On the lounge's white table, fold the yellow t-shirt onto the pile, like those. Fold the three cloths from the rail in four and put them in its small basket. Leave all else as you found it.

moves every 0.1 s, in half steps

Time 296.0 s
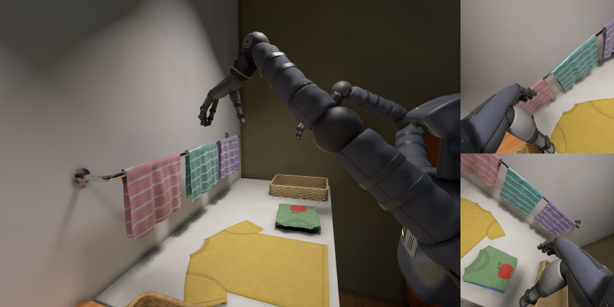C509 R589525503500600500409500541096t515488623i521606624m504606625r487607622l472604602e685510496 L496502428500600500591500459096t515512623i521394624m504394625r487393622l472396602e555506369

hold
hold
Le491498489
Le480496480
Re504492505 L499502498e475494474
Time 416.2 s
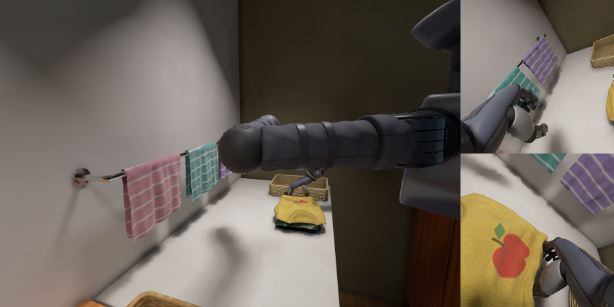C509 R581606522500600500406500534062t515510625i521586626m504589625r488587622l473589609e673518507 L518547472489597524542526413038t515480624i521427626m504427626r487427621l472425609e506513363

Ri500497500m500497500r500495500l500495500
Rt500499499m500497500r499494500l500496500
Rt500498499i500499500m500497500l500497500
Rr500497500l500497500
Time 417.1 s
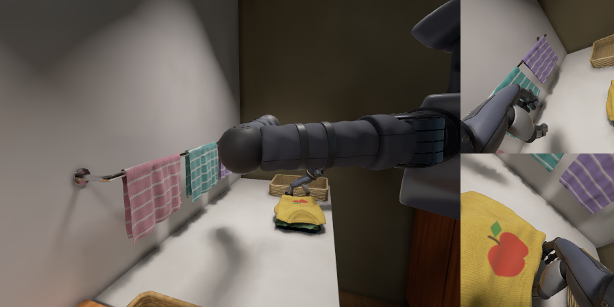C509 R582606525500600500406500533059t515509625i521583626m504583625r487578622l473580609e673518507 L518547472489597524542526413038t515480624i521427626m504427626r487427621l472425609e506513363

R501454546500506500500i500502500m500502500r500505500l500505500
R492436541500508500500t500497500i500505500m500504500r500510500l500509500
R486426533500508500500t500499500i500502500m500502500r500507499l500504500e496462502
R482424528500506500500l500503500e493462499
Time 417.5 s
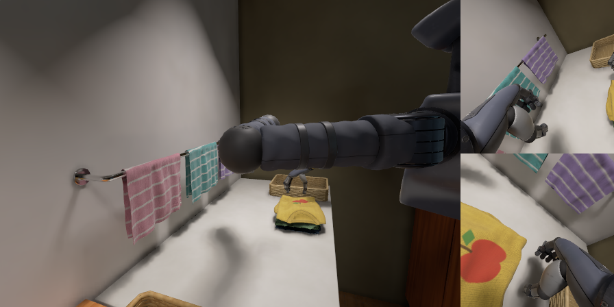C509 R580594533500600500408500539064t515507625i521586626m504586625r487586622l472588610e673512507 L518547472489597524542526413038t515480624i521427626m504427626r487427621l472425609e506513363

R482424528500506500500t500503500m500498500r500499500l500499500e488466499
R483428530502504505500i500501500m500499500r500498500
R484428532506502513500t500509500i500498500m500497500r500497500l500497500
R485428535507502516500t500502500i500497500
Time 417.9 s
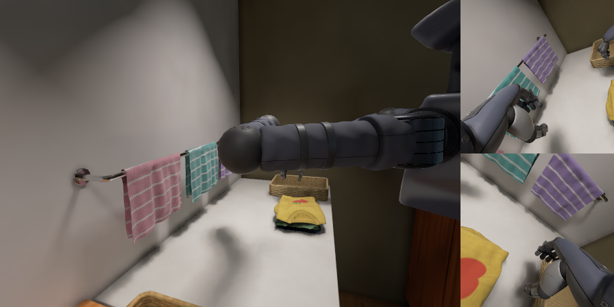C509 R576578540496600502409496541060t515511625i521586626m504585625r487584621l473586610e673506507 L517547472489597524542526413038t515480624i521427626m504427626r487427621l472425609e506513363

R483428536507500516500t500508500m500497500r500497500l500498500
R483430534507500516500t500499500i500500499r500498500l500500499e504486500
R481432535507500515500t500502500i500500499r500497500l500498500e499484498
R481430535508500514500t500507499i500496500m500497500
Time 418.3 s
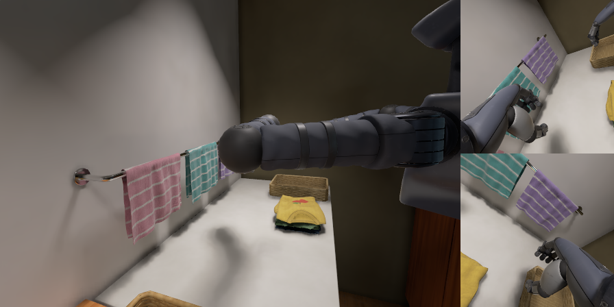C509 R572563547484599507410483541053t515514625i521583625m504582625r487582621l472584609e674503507 L518547472489597524542526413038t515480624i521427626m504427626r487427621l472425609e506513363

R479432536508500514500t499500500r500498500l500497500
R480432538506500513500t500503500
R482434537505500511500t500497500i500498500m500498500r500498500
R483436534505500511500
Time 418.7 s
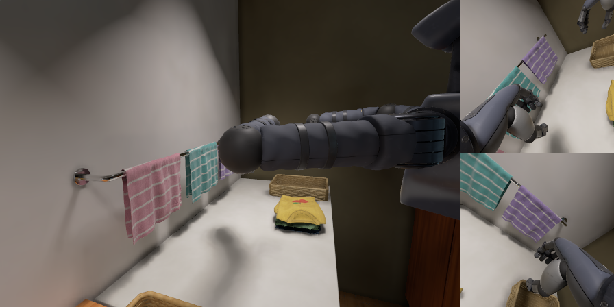C509 R567548555475596511412473540047t515517624i521579626m504579625r487580621l472581609e672503506 L518547472489597524542526413038t515480624i521427626m504427626r487427621l472425609e506513363

R483442530505500511500i500499500l500499500
R487456524504500509500i500499500m500499500
R492470517
R495484509502500504500
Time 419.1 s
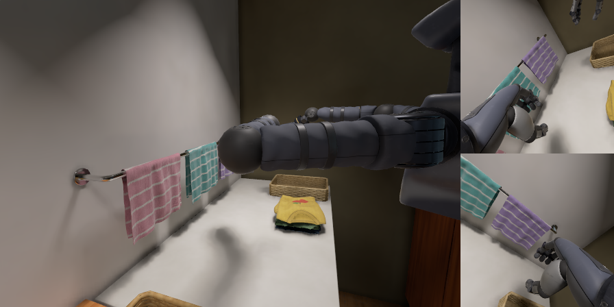C509 R564538561470594514414467539047t515516624i521578626m504578625r487579621l472580609e668503506 L518547472489597524542526413038t515480624i521427626m504427626r487427621l472425609e506513363

R497492503
hold
hold
R515492489499506498500e521476502 L515490509i500499500
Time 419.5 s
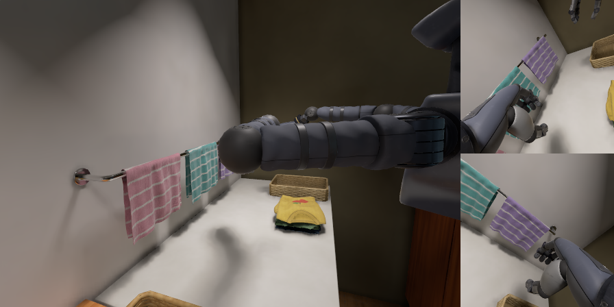C509 R564537561469594514415466539047t515516624i521578626m504578625r487579621l472580609e668503506 L518547472489597523542526413038t515480624i521427626m504427626r487427621l472425609e506513363

R529484478499512498500e542452501 L530480517498502501500t500501500m500499500r500499500l500499500
R549474467498516496500 L550466528498504501500
R562472458498520495500 L565460536498506501500i500499500r500498500
R568468456497522497500 L572454542498506501500r500499500l500499500e507476574
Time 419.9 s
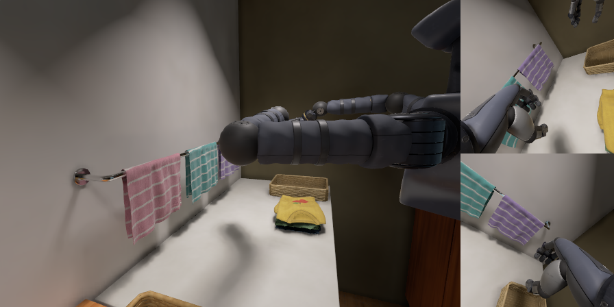C509 R575532554473595517419468550047t515516624i521578626m504578625r487579621l472580609e680491505 L529540479489597523539525411040t515481624i521426626m504426626r487425621l472424609e506511373

R567468454497522497500 L571456540497506499500t500501500i500498500m500499500r500499500l500499500e511472572
R566468452496524495500 L571456540497506499500i500499500l500499500e515470572
R566468452495524494500 L568458539498504501500t500501500i500499500m500499500r500499500l500498500
R564466453496522495500 L569454541498504501500t500501500
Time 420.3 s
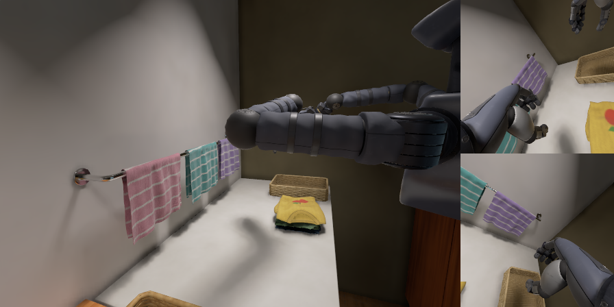C509 R589525544479596519428471564047t515516624i521578626m504578625r487579621l472580609e694480501 L543531488490597521536524410041t515481624i521425626m504425626r487424621l472422609e509505389

R565468455496522495500 L571454540498506501500t500502500i500499500m500499500r500498500
R567468454496524495500e548470476 L571454540498506501500
R566466452495524494500e545470473 L569456541498506501500i500498500m500498500l500499500
R564466453495522494500e543476474 L568456539499506498500
